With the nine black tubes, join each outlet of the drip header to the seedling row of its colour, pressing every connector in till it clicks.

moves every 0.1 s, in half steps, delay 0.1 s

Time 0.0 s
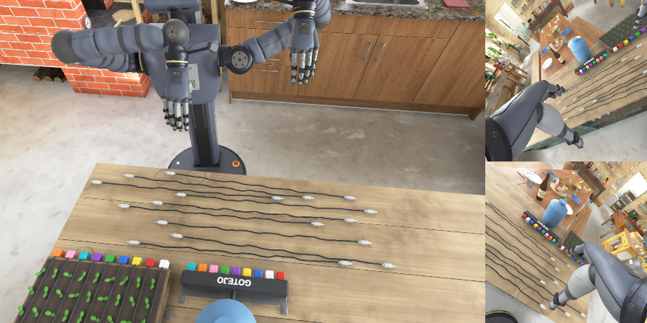C553 R458650411500600500500500400096t515488623i521606624m504606625r487607622l472604602e377612437 L539629439500600500500500600096t515512623i521394624m504394625r487393622l472396602e569627520

hold
Rm500498500
Ri498500500m500481499r500489501l500498501
Ri496500500m500456485r500458494l502476507
Ri495500500m502445462r502437467l506446496
Rm502459456r503449447l507439468
Ri498500500m502482469r502477457l505461455
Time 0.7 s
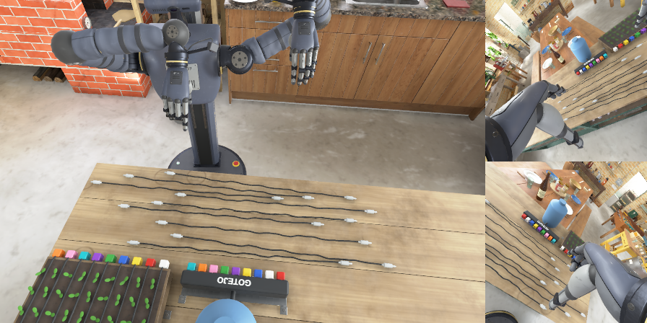C553 R458650411500600500500500400076t515488623i517605624m505553599r488550603l476563606e377612437 L539629439500600500500500600096t515512623i521394624m504394625r487393622l472396602e569627520

Rl501489465
Rm500499494r500500496l500500486
Rm500500495r500500498l501500497
Rr500500498l501500498 Lm500502500
Rr500500498 Li498500500m500519499r500511501l500502501
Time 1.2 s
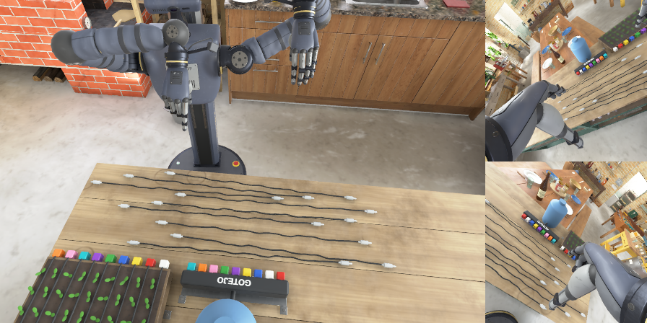C553 R458650411500600500500500400072t515488623i515605624m506543575r490540570l479538563e377612437 L539629439500600500500500600096t515512623i521394624m504394625r487393622l472396602e569627520

Rr500500498l500500498 Li496500500m500544485r500542494l502524507
Rr500500498 Li495500500m502555462r502563467l506554496
Rl500500499 Lm502541456r503551448l507561468
Rl500501499 Li498500500m502518469l505539455
Rr500501499 Ll501511465
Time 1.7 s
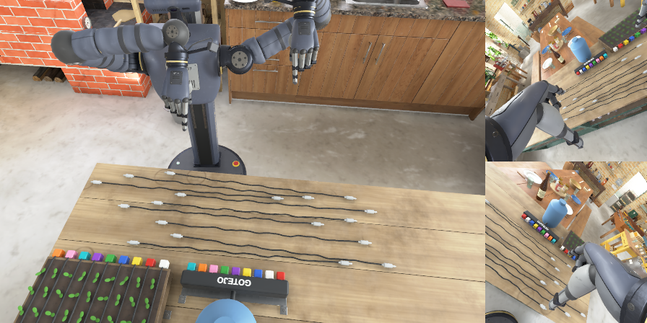C553 R458650411500600500500500400072t515488623i515605624m506543574r490539567l479538560e377612437 L539629439500600500500500600071t515512623i516396624m506456581r490460575l479462577e569627520

Lm500501494l500499484
Lm500500495r500499495l500499494
B500500503
B500500509
B500500519
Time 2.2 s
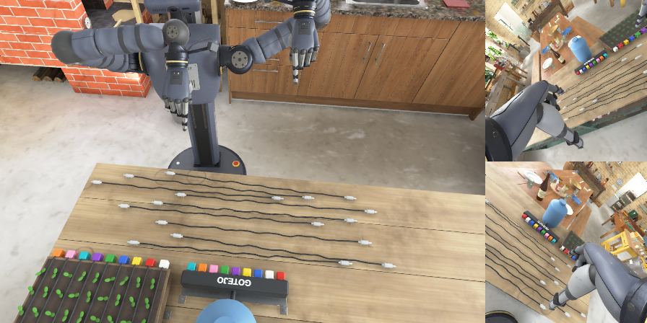C553 R458650411500600500500500400072t515488623i515605624m506543574r490540566l479539560e377612437 L539629439500600500500500600072t515512623i515395624m506457574r490460567l478461560e569627520

L501500502 B500500530
B500500540
B500500548
R501500502 L501500502 B500500555
R501500502 B500500562
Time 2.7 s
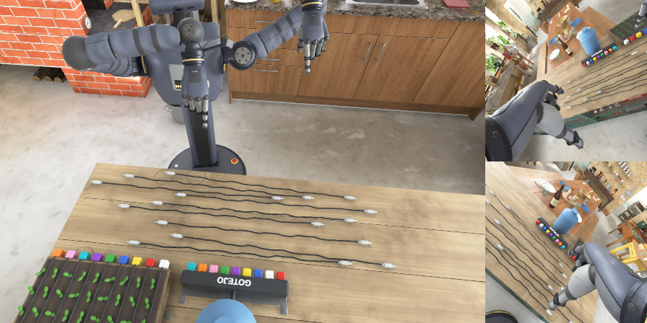C553 R475650415500600500516500401072t515488623i515605624m506543574r490540566l479539560e392612428 L551629456500600500484500599072t515512623i515394624m506457574r490460566l478461560e568628541

B500500568
B500500573
B500500577
B500500580
R500498500 L500498502 B500500582
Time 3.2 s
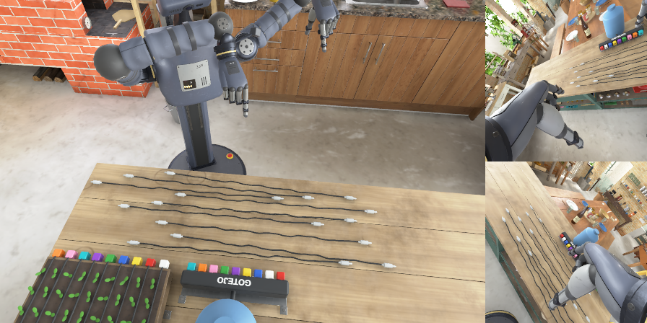C553 R500650427500600500539500408072t515488623i515605624m506543574r490540566l479539560e412612420 L563629485500600500461500592072t515512623i515394624m506457574r490460566l478461560e560628568

B500500583
B500500582
B500500580
L498500500 B500500576
B500500572
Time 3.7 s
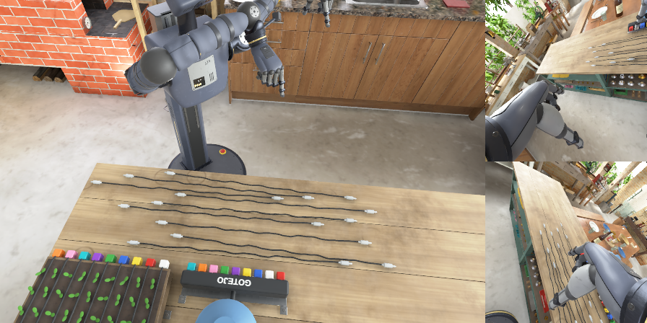C553 R525650449500600500565500424072t515488623i515605624m506543574r490540566l479539560e444612416 L568629523500600500435500576072t515512623i515394624m506457574r490460566l478461560e540628601

B500500566
B500500560
B500500553
R499500498 B500500545
L501500496 B500500536
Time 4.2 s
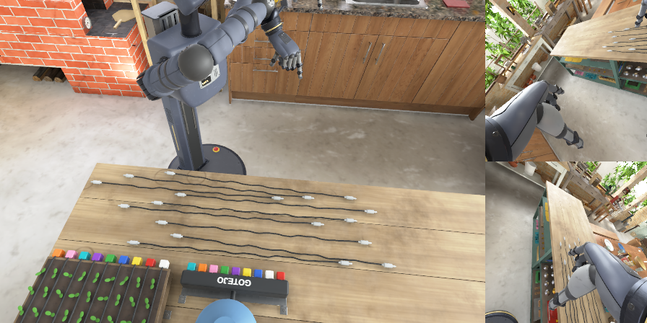C553 R539650470500600500580500441072t515488623i515605624m506543574r490540566l479539560e468612420 L564629552500600500419500559072t515512623i515394624m506457574r490460566l478461560e518628623

B500500527
B500500517
R499500496 B501500507
L499500498 B507500501
B521500499
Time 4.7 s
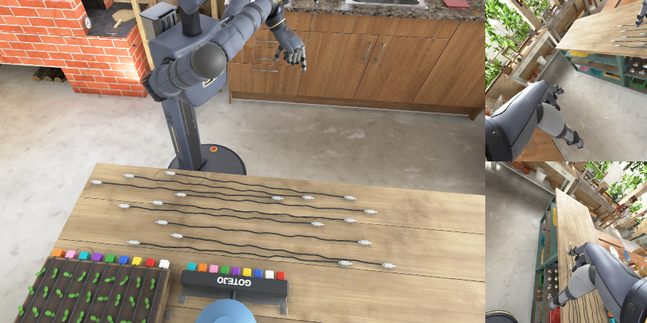C553 R542649476500600500584500447072t515488623i515605624m506543574r490540566l479539560e477612422 L561629560500600500415500553072t515512623i515394624m506457574r490460566l478461560e509628629

B536500500
B548500500
B555500500
B557500499
L498498500 B553500500
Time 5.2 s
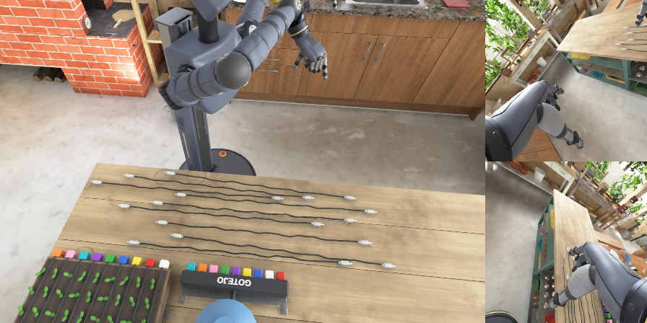C553 R562650464500600500584500446072t515488623i515605624m506543574r490540566l479539560e494612412 L581629548500600500415500553072t515512623i515394624m506457574r490460566l478461560e525628619

B544500500
B531500500
B515500500
B503500497
B499500490
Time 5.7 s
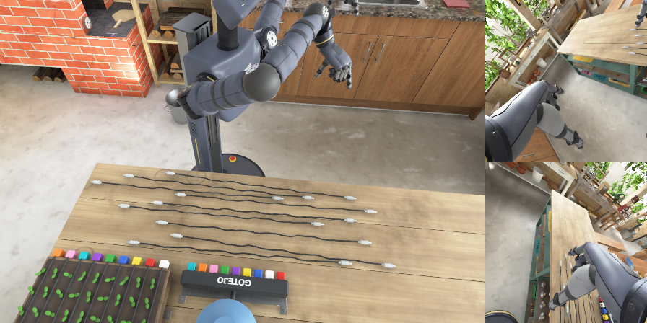C553 R577650454499600500584501446072t515488623i515605624m506543574r490540566l479539560e511612401 L596629538500600500416500554072t515512623i515394624m506457574r490460566l478461560e542627608

B499500480
R501502496 B500500470
L508502492 B500500462
B500500454
R496498499 L496498499 B500500447
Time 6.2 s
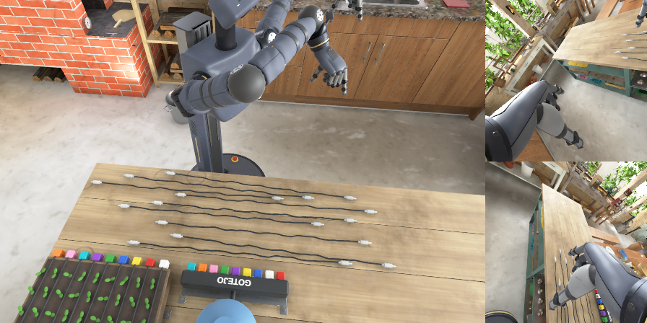C553 R571650445500600500579500438072t515488623i515605624m506543574r490540566l479539560e502612398 L599629526500600500421500562072t515512623i515394624m506457574r490460566l478461560e551627602

B500500440
B500500435
L501500496 B500500429
B500500425
B500500421
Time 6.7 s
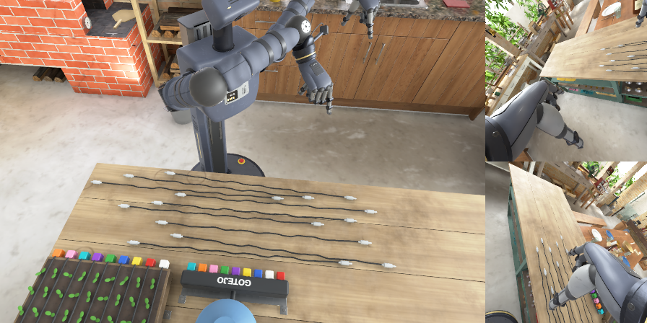C553 R555650424500600500562500421072t515488623i515605624m506543574r490540566l479539560e479612394 L602629496500600500438500579072t515512623i515394624m506457574r490460566l478461560e572627582

R496500499 B500500419
L498500500 B500500417
B500500416
B500500416
B500500418
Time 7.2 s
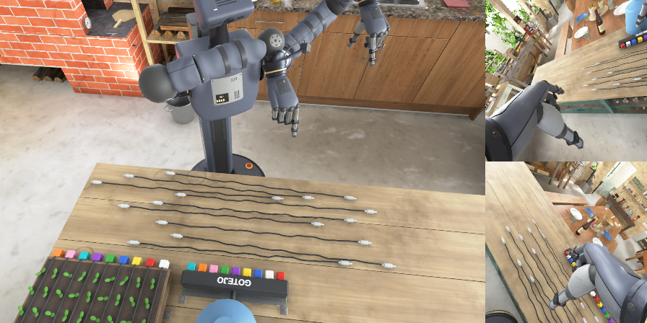C553 R529650402500600500535500406072t515488623i515605624m506543574r490540566l479539560e447612398 L595629457500600500465500594072t515512623i515394624m506457574r490460566l478461560e593627548

B500500420
R500498502 B500500424
B500500428
B500500433
B500500439
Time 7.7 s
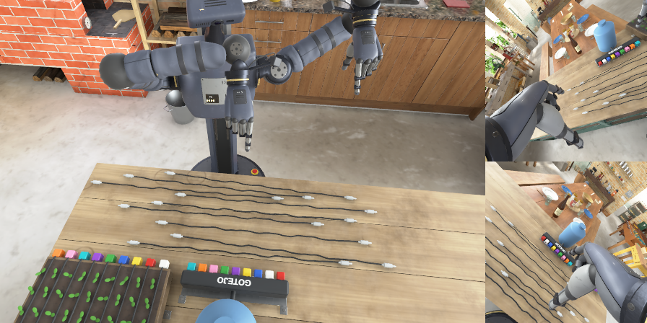C553 R499650391500600500507500400072t515488623i515605624m506543574r490540566l479539560e419612410 L578629425500600500492500600072t515512623i515394624m506457574r490460566l478461560e602627512

B500500446
L501498502 B500500453
R502500500 B500500461
L501500502 B500500470
B500500478
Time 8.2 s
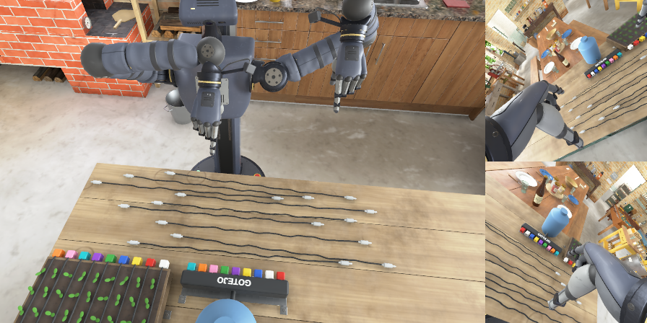C553 R480650388500600500490500401072t515488623i515605624m506543574r490540566l479539560e403612422 L563628408500600500510500599072t515512623i515394624m506457574r490460566l478461560e602627487

B500500487
R502500500 L501500502
hold
hold
hold
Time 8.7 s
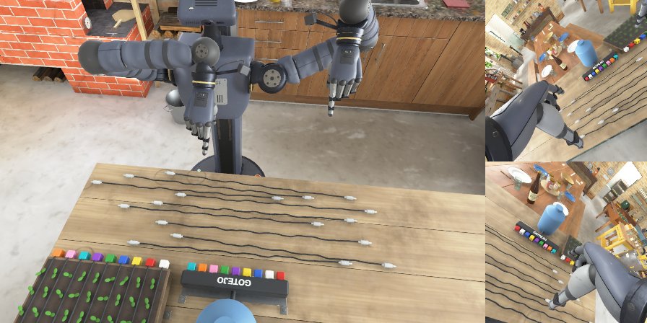C553 R477650388500600500486500401072t515488623i515605624m506543574r490540566l479539560e400612425 L561629405500600500514500599072t515512623i515394624m506457574r490460566l478461560e602627482

hold
hold
R500494500 L500494500
R500482500e500482500 L500482500e500482500
R500468502e500466500 L500468502e502466500
R500454502e500456500 L500454502e500456500
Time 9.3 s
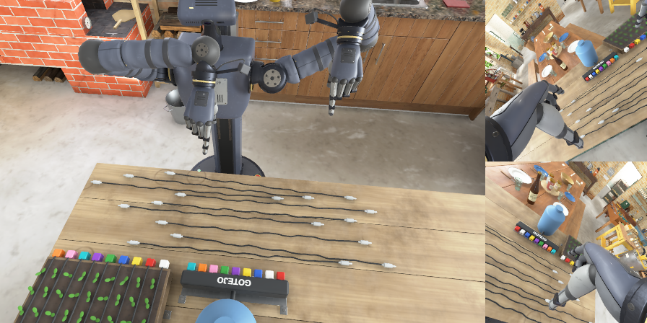C553 R477648388500600500486500401072t515488623i515605624m506543574r490540566l479539560e401611425 L561627405500600500514500599072t515512623i515394624m506457574r490460566l478461560e602626482

R498446501e501454502 L500446502e496448501
R500450500e501454502 L498450500e496450501
R500456500e500458500 L498454500e498456500
R500460500e500460500 L500460500e500460498
R500462500e498460500 L500462500e502462500
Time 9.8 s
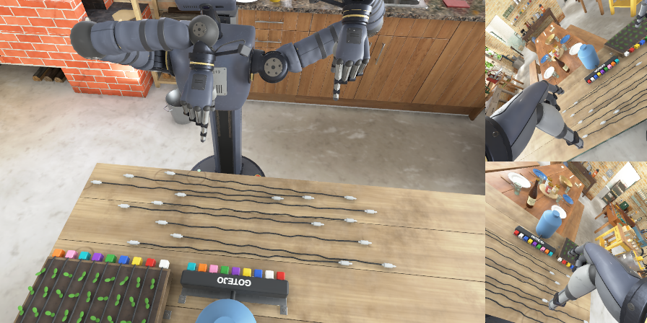C553 R477635388500600500486500401072t515488623i515605624m506543574r490540566l479539560e401599425 L561614405500600500514500599072t515512623i515394624m506457574r490460566l478461560e601613482

R500460500e500458500 L500460500e500460500
R500460500e500460500 L500458500e500460500
R498462500e500462500 L500460500e500462500
R498470500e499466498 L500470500e504468499
R500484500e497474495 L500484500e506482499
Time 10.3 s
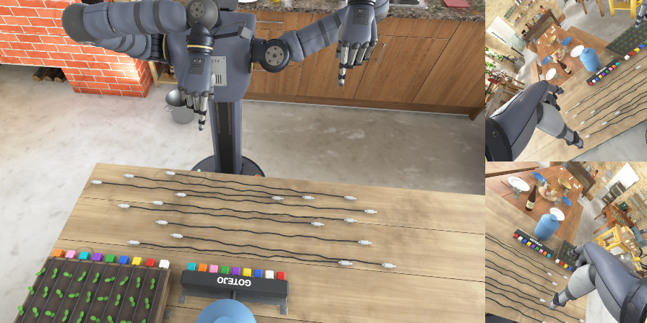C553 R477624388500600500486500401072t515488623i515605624m506543574r490540566l479539560e401588425 L561603405500600500514500599072t515512623i515394624m506457574r490460566l478461560e601603482

hold
R500500500
hold
hold
L498498501
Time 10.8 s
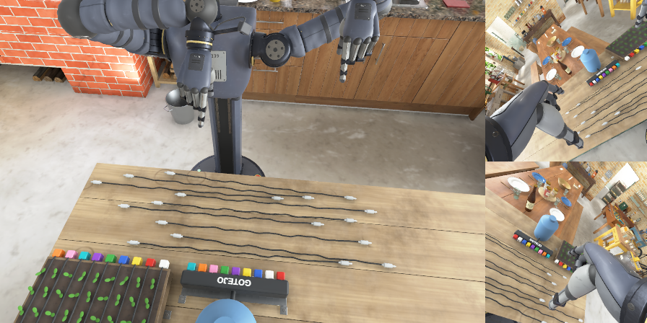C553 R477623388500600500486500401072t515488623i515605624m506543574r490540566l479539560e400585425 L561602405500600500514500599072t515512623i515394624m506457574r490460566l478461560e602600482

hold
R504502501503500497500
R512508503506500493500
R518516504509500488500e499506496
R525522508512500482500e497508495
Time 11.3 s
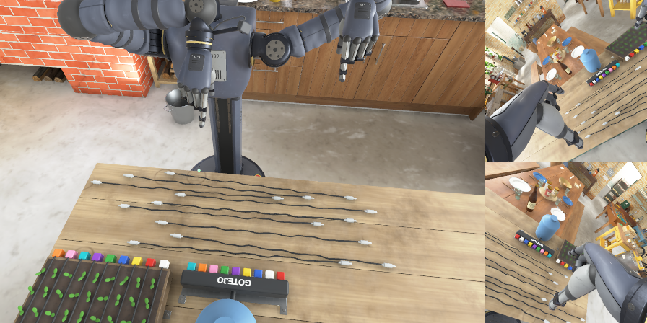C553 R478623388502600502486502401072t515488623i515605624m506543574r490540566l479539560e400586424 L561601405500600500514500599072t515512623i515394624m506457574r490460566l478461560e602600482

R530524511516500477500e496512493
R538526515519502472500e496516489
R545526519524504469500e496518489
R550528522529506464500e497522487
R556526523532508458500e495526485
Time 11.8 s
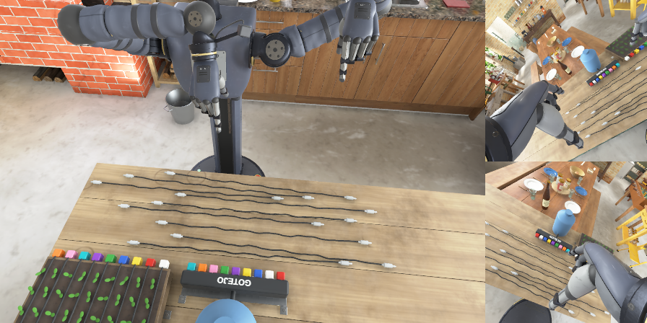C553 R489631393528594520488524404072t515488623i515605624m506543574r490540566l479539560e400590421 L561601405500600500514500599072t515512623i515394624m506457574r490460566l478461560e602600482

R560520526537512455500e493528484
R563514529542514452500e494530482
R565506528549518450500e492534482
R564496523556524447500e492538482
R564486517560528444500e494540482
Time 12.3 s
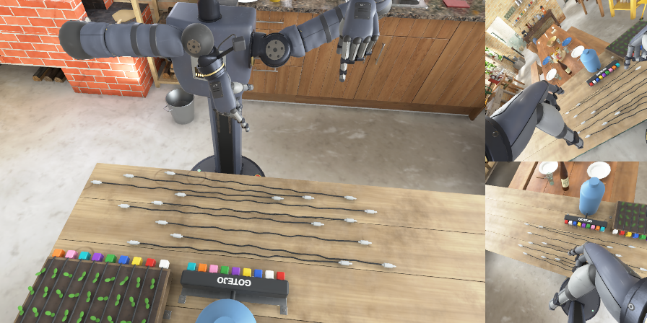C553 R506633400563566542493558419072t515488623i515605624m506543574r490540566l479539560e399597418 L561601405500600500514500599072t515512623i515394624m506457574r490460566l478461560e602600482

R560476508567532444500e492542484
R552470496572538445500e492546482
R544464478579542445500e492550482
R536464459583544445500e492552484
R523470438589548447500e491554486
